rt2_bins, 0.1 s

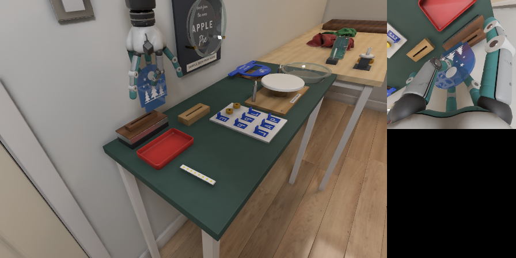R 760 10 176, 6 2 -100, 95 31 6, 2, tips 0 -7 146, 88 -29 145, 6 8 148, -6 8 148, -88 -29 145. Camera 205 201 398, 71 -41 -57, -53 -84 -5

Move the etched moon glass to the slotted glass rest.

0 126 111 125 129 126 126 247 128 128 128 128 128 128 128 128 128 128 128 128 128 128 128
